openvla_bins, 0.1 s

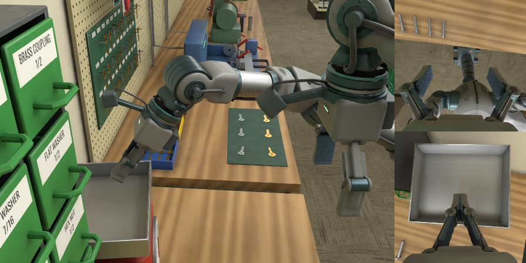R -144 77 755, -58 76 30, -16 -46 87, 0. L 173 70 514, 0 87 49, 0 -49 87, 96. Camera 755, 0 -87 -49

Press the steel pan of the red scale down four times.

122 135 130 129 124 131 0 128 128 128 128 128 128 255
